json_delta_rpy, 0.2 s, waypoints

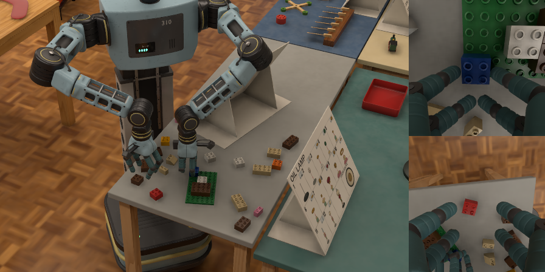R 465 -144 141, 0 0 -100, -76 -65 0, 43, tips 19 -30 131, 19 30 131, -19 30 131, -19 -30 131. L 384 29 29, -2 2 -100, 92 -39 -3, 32, tips 18 23 130, 19 -26 131, -19 -8 126, -19 9 126. Base. Camera 1936 -448 1429, -75 26 -61, 32 95 1

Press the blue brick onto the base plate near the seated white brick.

{"right": {"position": {"x": -11.5, "y": 36.5, "z": -55.9}, "rotation": {"roll": 0.3, "pitch": 0.0, "yaw": -8.6}, "thumb": {"thumb_x": 0.0, "thumb_y": 0.1, "thumb_z": 0.0}, "index": {"index_x": 0.0, "index_y": 0.0, "index_z": -0.1}, "middle": {"middle_x": 0.0, "middle_y": 0.3, "middle_z": 0.0}, "ring": {"ring_x": 0.0, "ring_y": 0.1, "ring_z": 0.1}}, "left": {"position": {"x": -0.8, "y": 3.3, "z": 19.5}, "rotation": {"roll": -0.1, "pitch": 0.0, "yaw": 0.0}, "grip": 0.43, "thumb": {"thumb_x": 0.0, "thumb_y": 8.9, "thumb_z": 0.5}, "index": {"index_x": 0.0, "index_y": -6.6, "index_z": -0.5}, "middle": {"middle_x": 0.0, "middle_y": -17.6, "middle_z": 4.2}, "ring": {"ring_x": 0.0, "ring_y": 17.1, "ring_z": 4.2}}}
